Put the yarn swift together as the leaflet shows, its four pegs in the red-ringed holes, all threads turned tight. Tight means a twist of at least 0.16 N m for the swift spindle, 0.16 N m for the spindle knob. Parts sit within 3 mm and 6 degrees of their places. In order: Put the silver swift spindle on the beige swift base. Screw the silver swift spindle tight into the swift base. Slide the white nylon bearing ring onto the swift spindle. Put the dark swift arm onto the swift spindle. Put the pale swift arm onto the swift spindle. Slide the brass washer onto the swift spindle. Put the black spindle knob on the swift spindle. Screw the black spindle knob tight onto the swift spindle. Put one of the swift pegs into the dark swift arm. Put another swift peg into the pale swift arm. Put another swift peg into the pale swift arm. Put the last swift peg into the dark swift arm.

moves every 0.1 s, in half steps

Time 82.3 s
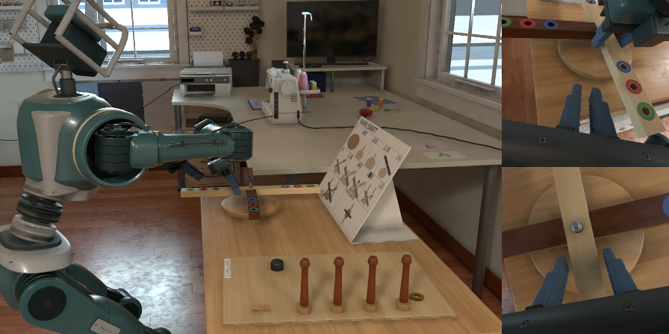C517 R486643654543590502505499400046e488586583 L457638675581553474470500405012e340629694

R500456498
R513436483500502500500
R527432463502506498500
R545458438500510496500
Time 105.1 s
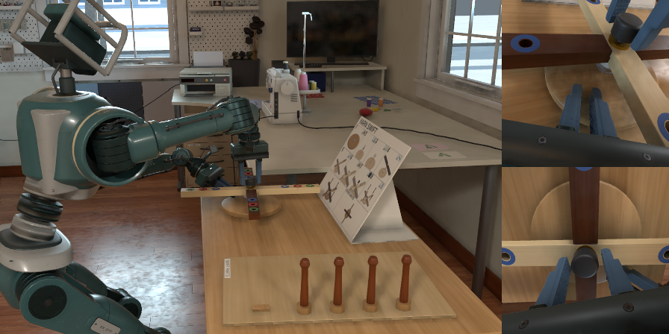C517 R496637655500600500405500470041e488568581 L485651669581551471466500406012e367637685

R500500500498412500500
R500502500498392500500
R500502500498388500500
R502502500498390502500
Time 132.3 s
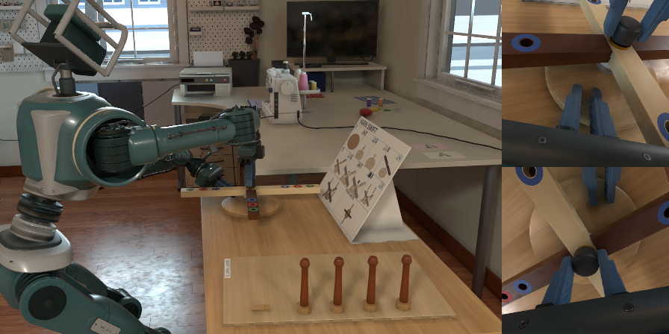C517 R496638655500600499535500594031e489575581 L485651669581551471466500406012e367637685

R500504500502612500500
R500504500502612500500
R500504500502612498500
R500504500502612498500
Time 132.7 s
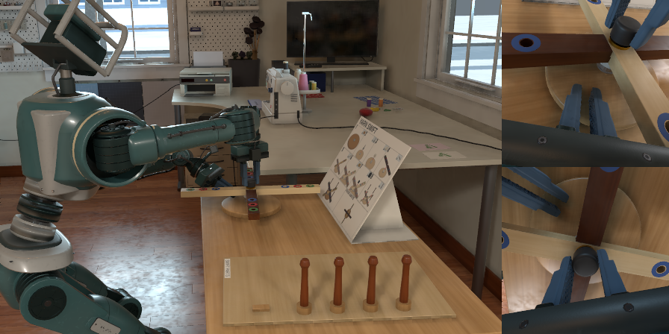C517 R496638655500600499593500538031e489575581 L485651669581551471466500406012e367637685

R500504500502612498500
R500504500502612498500
R500504500502612498500e500490496
R500504500502612498500
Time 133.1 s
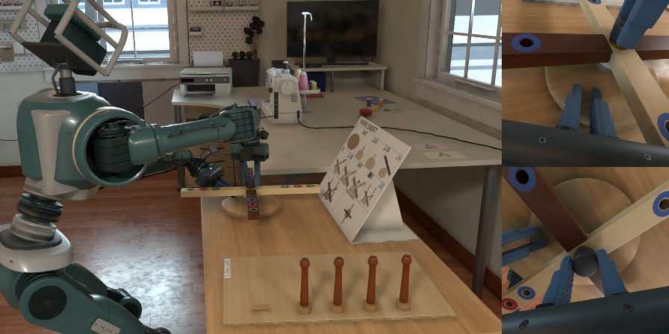C517 R496638655500600499590500457031e489574581 L485651669581552471466500406012e367637685

R500504500502612498500
R500504500502612500500
R500504500502610500500
R500504500502600500500
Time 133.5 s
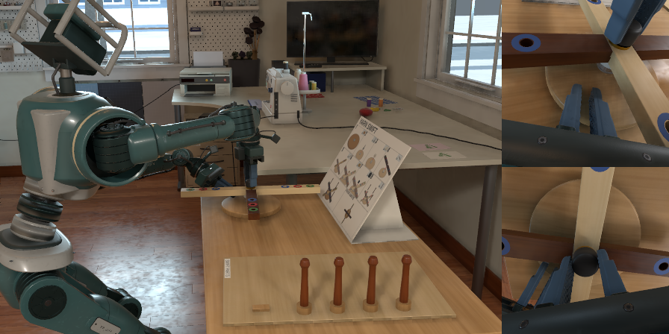C517 R496638655500600500541500409031e489572581 L485651669581551471466500406012e367637685

R500504500502590500500
R500504500500584500500
R500504500500584500500
R502504500500584500500
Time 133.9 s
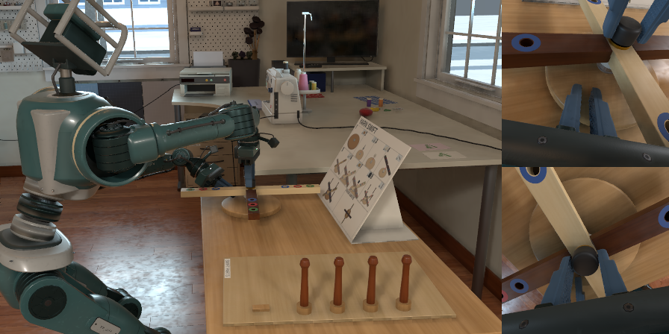C517 R496638655500600500472500404032e489572581 L485651669581551471466500406012e367637685

R504504500502584500500
R504502500502582500500e500492498
R502502500502582500500
R500502500502584500500
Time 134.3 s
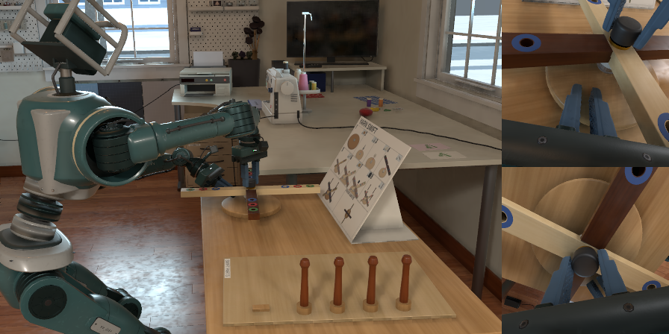C517 R496639655500600500423500437032e489570581 L485651669581552471466500406012e367637685

R502502500502578500500
R502502498500550500500
hold
hold
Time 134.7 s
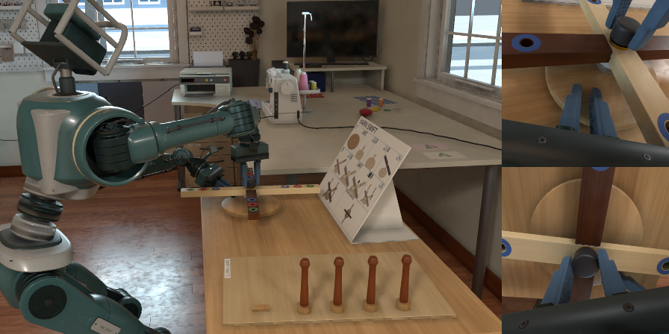C517 R496639654500600500408500461031e489570581 L485651669581551471466500406012e367637685

hold
R500502500500502500515
hold
hold
hold
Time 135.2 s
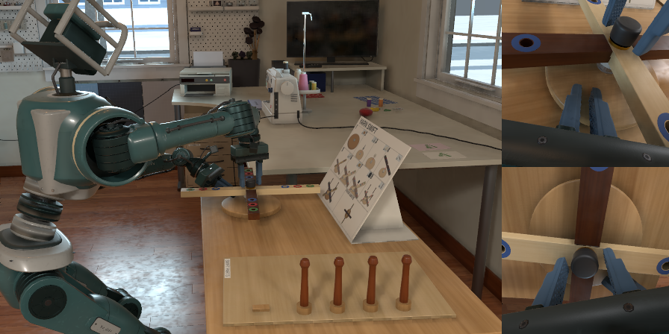C517 R496639654500600500407500462046e489570581 L485651669581551471466500406012e367637685

R502488500 L496502500
R502466500 L492484501
R502454480498498500496 L476466506502502502528
R505456445496492498500 L449458515
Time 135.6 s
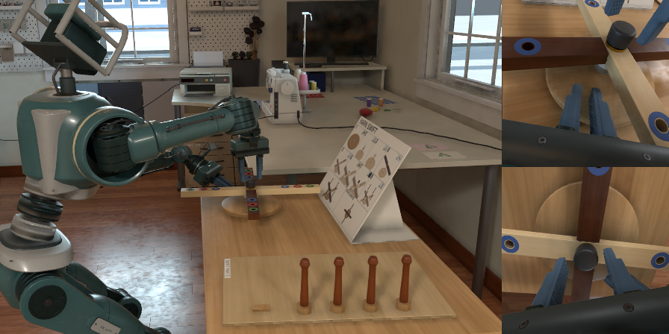C517 R496633653500600499408500462046e489567579 L483647669580553471466500406015e366636687

R513468417496486498500 L426464521500500500500
R515484400494484499500 L416472524
R515494394492484497500e522476410 L422476523
R514496392492482497500 L432480520
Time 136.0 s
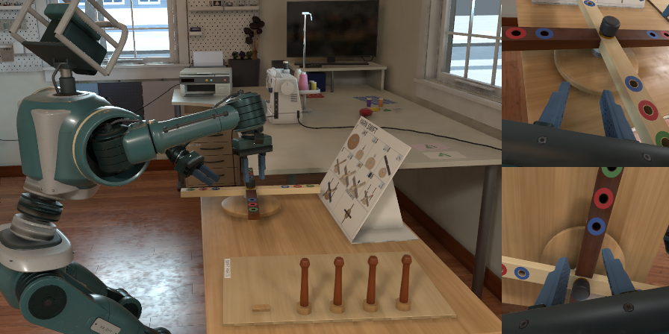C517 R499628633503600496412501452042e495561561 L466640674580553471466500406040e350632692

R516496390492482497500 L447484515
R518496390492484497500 L465490509
R516496392494484497500 L478494506
R516496392494482497500
